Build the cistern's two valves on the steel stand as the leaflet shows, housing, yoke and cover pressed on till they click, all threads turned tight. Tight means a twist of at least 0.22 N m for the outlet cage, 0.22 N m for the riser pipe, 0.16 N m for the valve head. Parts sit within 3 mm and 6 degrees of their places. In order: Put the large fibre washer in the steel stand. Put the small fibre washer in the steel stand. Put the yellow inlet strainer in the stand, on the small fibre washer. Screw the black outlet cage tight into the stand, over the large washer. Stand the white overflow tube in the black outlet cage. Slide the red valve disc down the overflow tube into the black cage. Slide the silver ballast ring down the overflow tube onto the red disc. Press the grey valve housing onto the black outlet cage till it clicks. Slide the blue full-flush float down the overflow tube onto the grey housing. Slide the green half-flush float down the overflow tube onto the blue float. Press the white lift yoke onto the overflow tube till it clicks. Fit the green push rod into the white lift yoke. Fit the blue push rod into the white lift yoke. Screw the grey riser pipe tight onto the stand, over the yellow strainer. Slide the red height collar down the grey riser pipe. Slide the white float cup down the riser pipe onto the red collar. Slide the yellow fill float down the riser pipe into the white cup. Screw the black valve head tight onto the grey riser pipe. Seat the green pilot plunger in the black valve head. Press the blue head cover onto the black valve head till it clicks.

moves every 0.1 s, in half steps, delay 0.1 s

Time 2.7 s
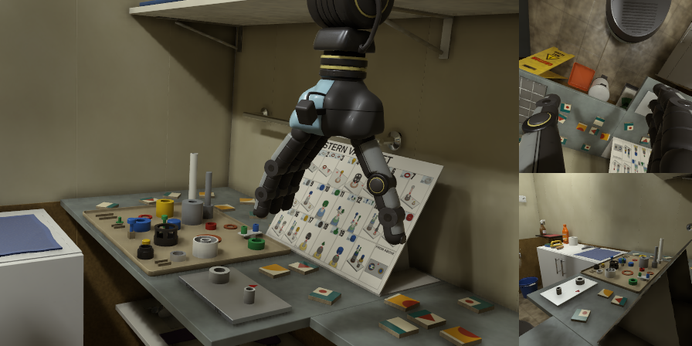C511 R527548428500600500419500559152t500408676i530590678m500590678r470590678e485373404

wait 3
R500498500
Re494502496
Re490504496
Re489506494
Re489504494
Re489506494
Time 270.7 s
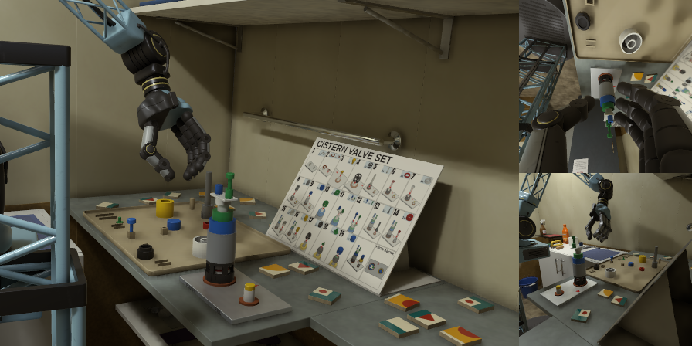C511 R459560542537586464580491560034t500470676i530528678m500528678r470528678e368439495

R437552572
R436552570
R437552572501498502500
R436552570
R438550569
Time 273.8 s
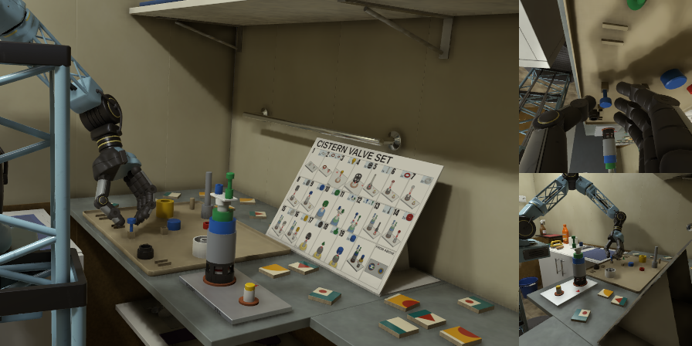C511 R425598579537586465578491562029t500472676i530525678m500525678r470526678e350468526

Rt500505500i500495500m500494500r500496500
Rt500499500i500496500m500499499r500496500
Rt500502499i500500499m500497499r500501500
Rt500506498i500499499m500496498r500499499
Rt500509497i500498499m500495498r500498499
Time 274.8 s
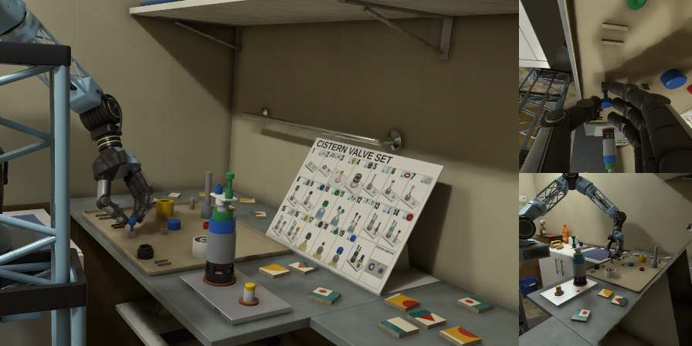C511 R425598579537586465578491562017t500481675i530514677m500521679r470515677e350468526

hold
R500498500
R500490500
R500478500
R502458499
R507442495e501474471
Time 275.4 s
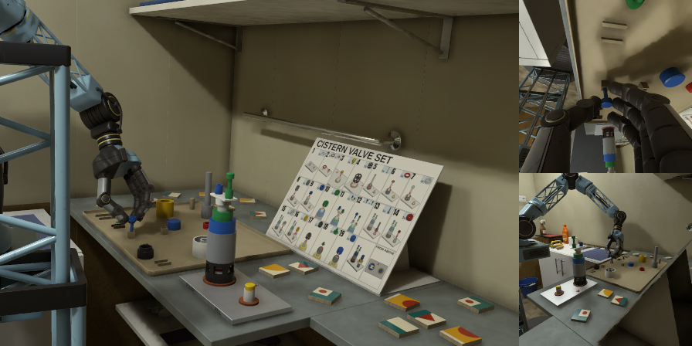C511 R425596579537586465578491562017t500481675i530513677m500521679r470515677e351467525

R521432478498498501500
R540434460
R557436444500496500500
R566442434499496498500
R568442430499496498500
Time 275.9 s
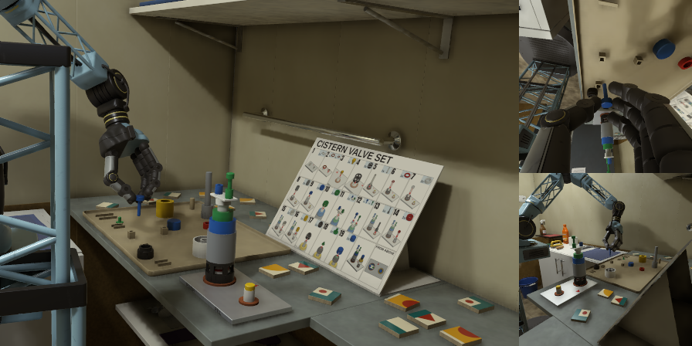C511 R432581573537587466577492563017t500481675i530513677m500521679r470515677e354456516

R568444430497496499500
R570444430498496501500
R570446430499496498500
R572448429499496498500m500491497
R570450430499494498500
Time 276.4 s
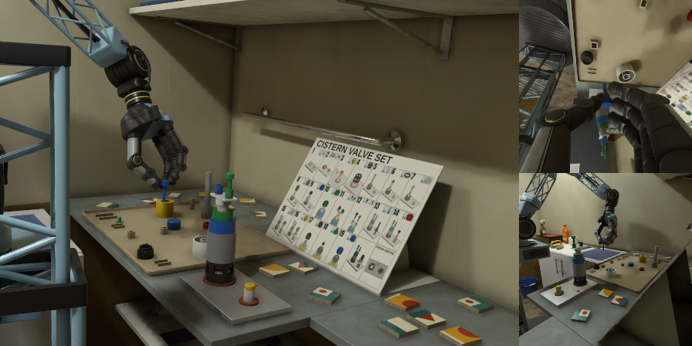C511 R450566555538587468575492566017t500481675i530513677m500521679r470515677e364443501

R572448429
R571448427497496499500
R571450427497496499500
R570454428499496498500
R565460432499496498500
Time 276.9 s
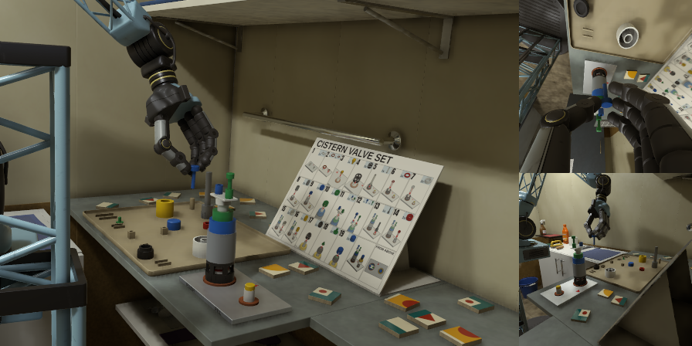C511 R467555539539587469572492569017t500481675i530513677m500521679r470515677e375434485

R558466437499496498500
R548476448497496499500e525486461
R539486458e517490473
R523494473e510494487
R513496484e505496491
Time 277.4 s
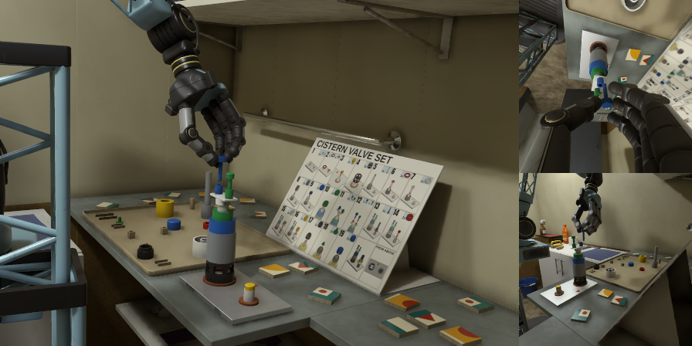C511 R483546522541586470570492571017t500481675i530513677m500521679r470515677e384428472

R507498491500500500500e501498497
hold
hold
R500500500
hold
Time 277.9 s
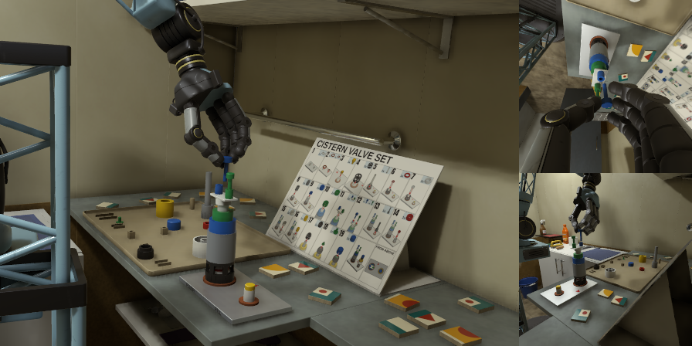C511 R485546520541586470570492571017t500481675i530513677m500521679r470515677e385428470

hold
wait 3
R496500500501500497500
R489502500
R485504500502500495500
R483506501502500495500
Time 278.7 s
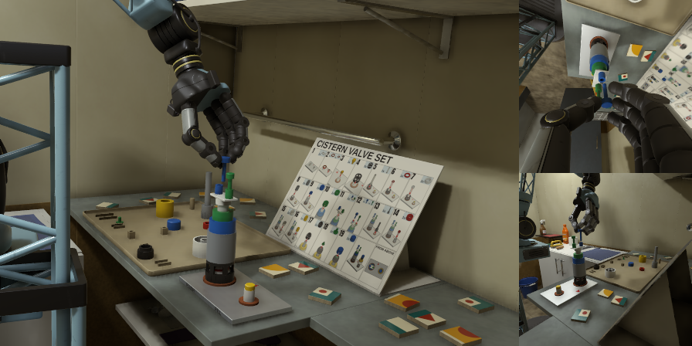C511 R484546520542586471569491571017t500481675i530513677m500521679r470515677e385428469

R489506500
R496506500
R498508501
R498508501
Rt500505499m500490497
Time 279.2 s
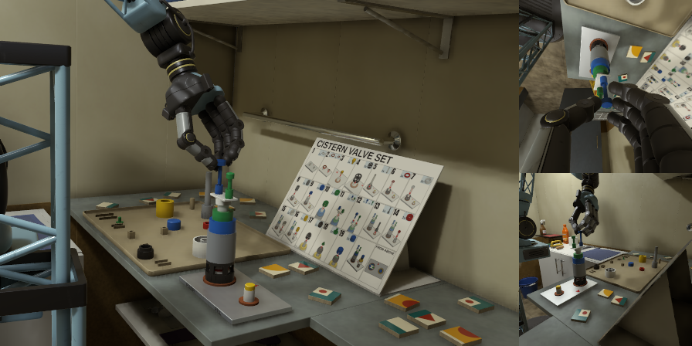C511 R482548520544585471569489571017t500481675i530513677m500521679r470515677e384427468

R500504500
hold
R500502500502500499500
hold
hold
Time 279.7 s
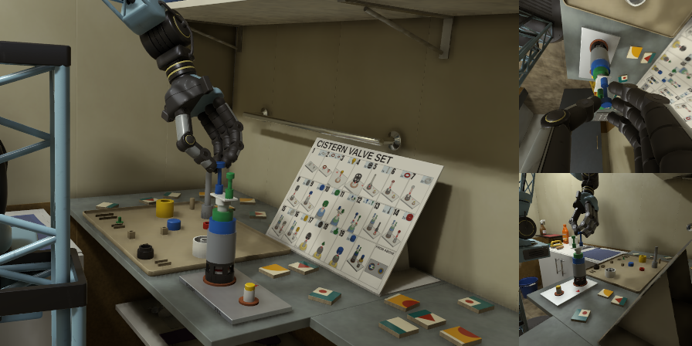C511 R482548520544585472569488571017t500481676i530513677m500521679r470515677e384427469

hold
hold
hold
R500502500
R500508500
R500514500
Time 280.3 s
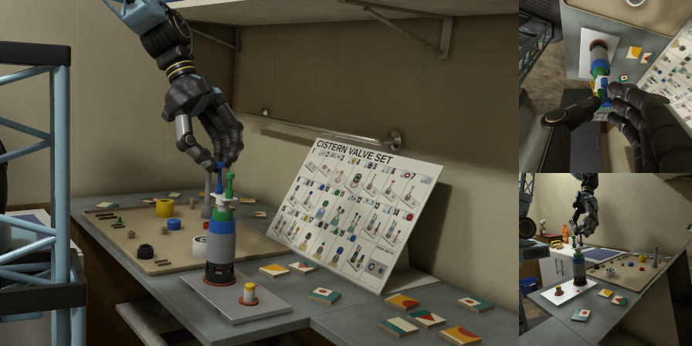C511 R482549520544585472569488571017t500481676i530513677m500521679r470515677e384427468

R502516499
R502512499
R500508500
hold
hold
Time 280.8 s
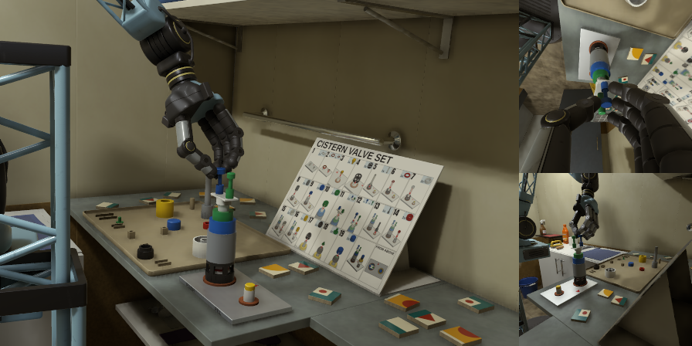C511 R482552520544585472569488571017t500481676i530513677m500521679r470515677e383428472

hold
Rt500503499m500495499
Rt500501500m500499500
Rt500499500i500501500m500501500r500501500
hold
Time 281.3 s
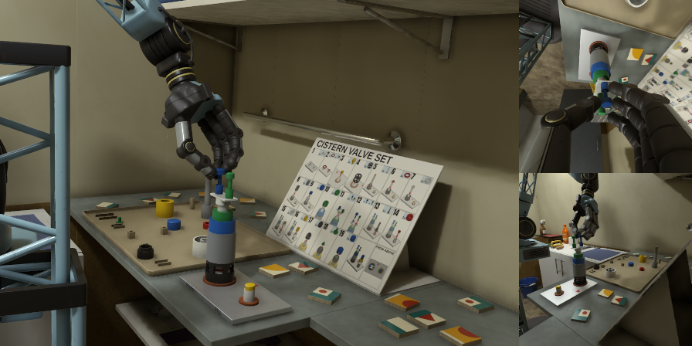C511 R482552520544585472569488571018t500480676i530513677m500521679r470515677e383428472

Rt500498500i500502500m500501499r500502500
Ri500502500r500502500
Rt500494499i500506500m500505499r500506500
Rt500493500i500510501m500506500r500509501
Ri500509501m500504500
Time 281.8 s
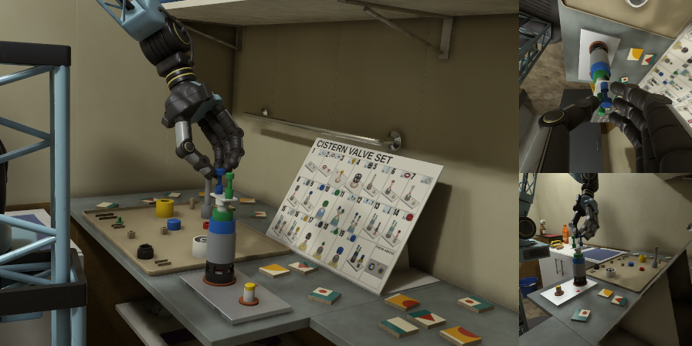C511 R482552520544585472569488571025t500476676i530517677m500525678r470519677e383428472

Ri500507501m500501500
Rm500499500
Rt500499500
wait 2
R500492500
R500480500t500499500i500502500m500501500r500502501
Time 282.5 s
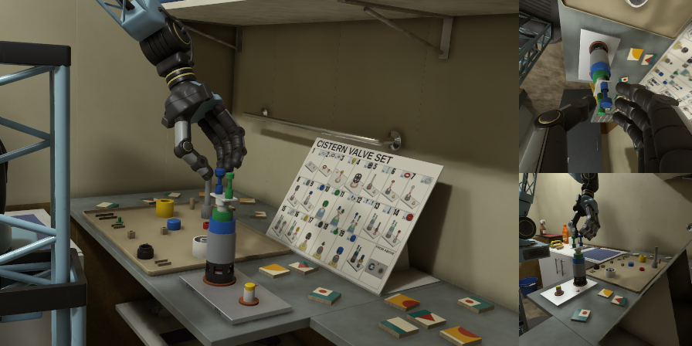C511 R482552520544585472569488571032t500472676i530526678m500527678r470525678e383428472

R500462500t500495500i500505500m500504500r500506501
R501450502t500493500i500508500m500507500r500508500
R498454516501500502500i500506500
R497468529503502503500
R493488557505502507500
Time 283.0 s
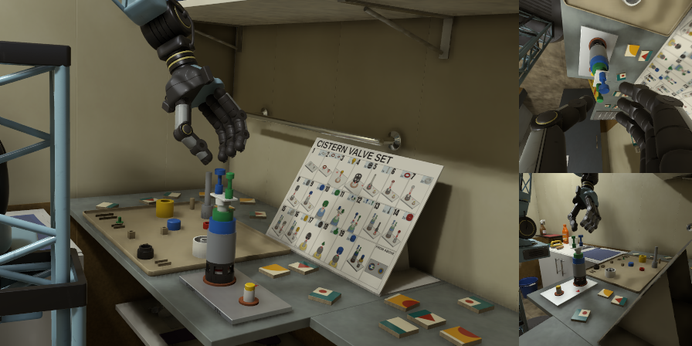C511 R482543521543586473569488571043t500466676i530532678m500532678r470532678e387426463

R490504576508504510500
R488520596511504511500
R488526602514504512500
R487528605514504512500
R487528605514504512500
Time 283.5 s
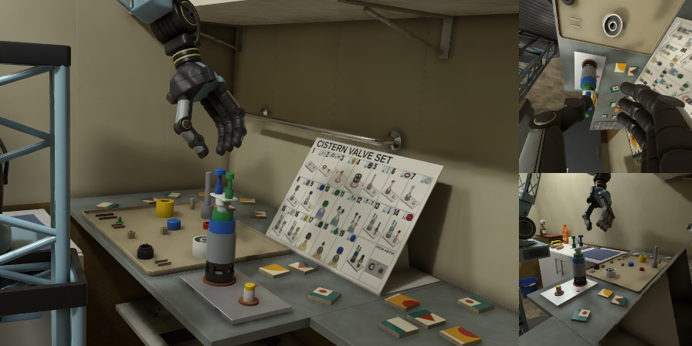C511 R479544540536591477572488568046t500465676i530533678m500533678r470533678e381431481

R486530608513502510500
R486530606513502510500
R486532606513504510500
R487532605512504508500
R487532605512504508500
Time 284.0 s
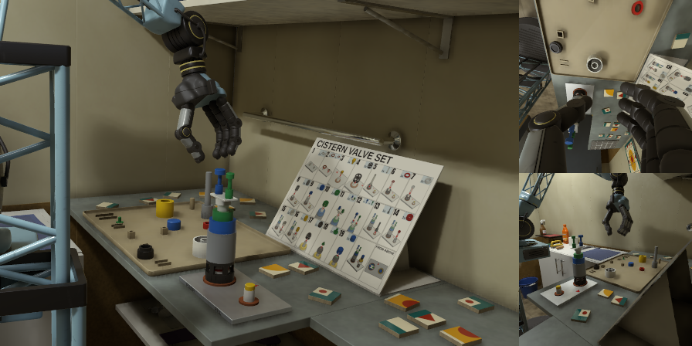C511 R475552567527595485576489565046t500465676i530533678m500533678r470533678e382440502

R487530605512504508500
R487530605513504510500
R488530607515504509500e516544558
R488526607514504507500
R488524607512504508500
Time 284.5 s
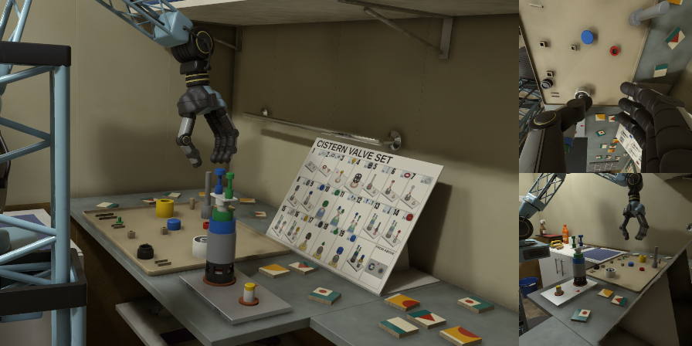C511 R471560594519598492579489560046t500465676i530533678m500533678r470533678e386452519

R493522607512504508500
R494520606514504507500
R493516598514504507500
R493512587511502506500
R498510572509502505500
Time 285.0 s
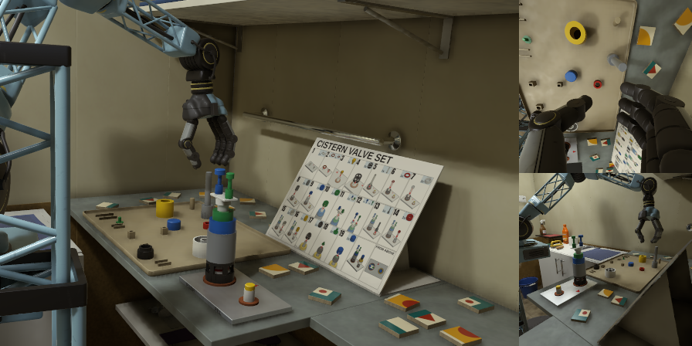C511 R468566621512599500582490557046t500465676i530533678m500533678r470533678e392464533

R498508557509502505500
R498502538
R498500522
R498500512503500501500
hold
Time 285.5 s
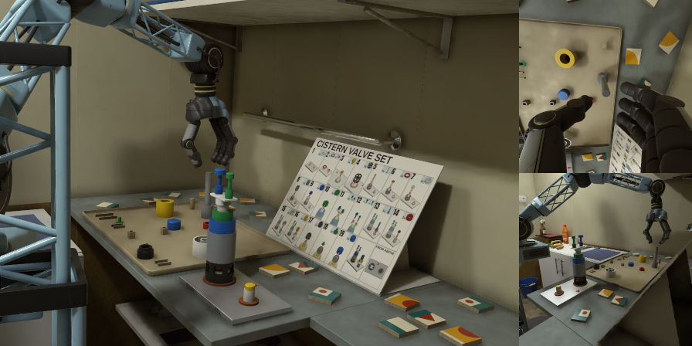C511 R468568634509599505583490555046t500465676i530533678m500533678r470533678e396472539

hold
hold
hold
hold
R502506499
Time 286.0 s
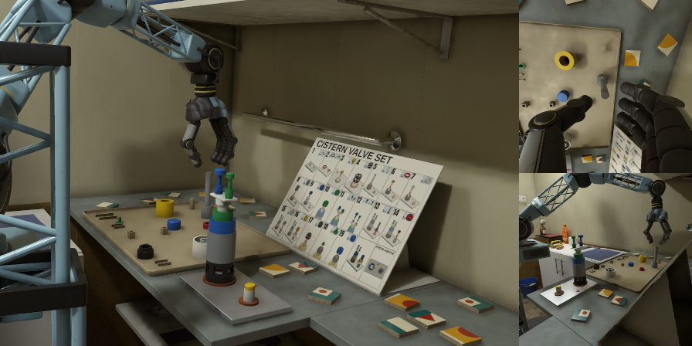C511 R467568634508599506583490555046t500465676i530533678m500533678r470533678e397472539

R500516500
R500534500
R500550500
R500568500
R500580500e494530522
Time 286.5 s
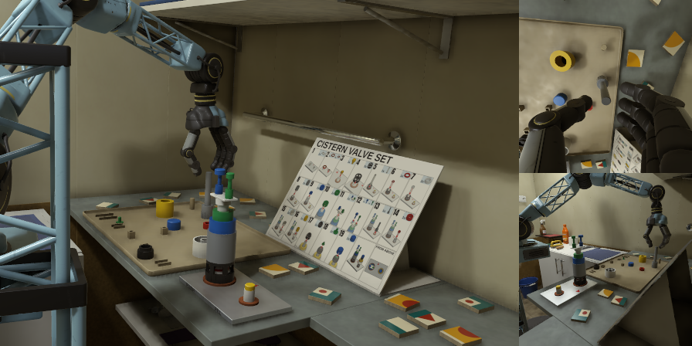C511 R468576634508599505583490555046t500465676i530533678m500533678r470533678e397474541

R499582498
R498576501
R499564498
R500556500
R500544500
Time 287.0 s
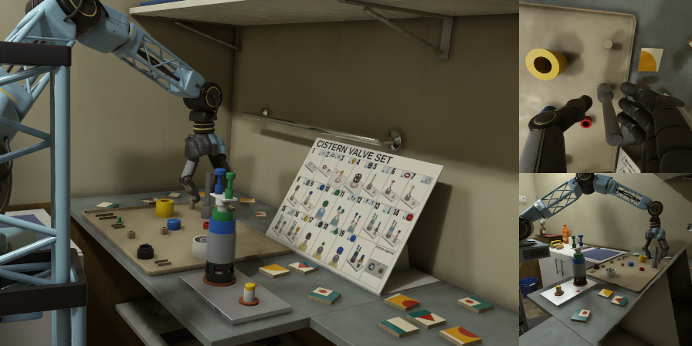C511 R468595634508600505583490555046t500465676i530533678m500533678r470533678e397481546

R499534498
R500522500
R500514500
hold
hold
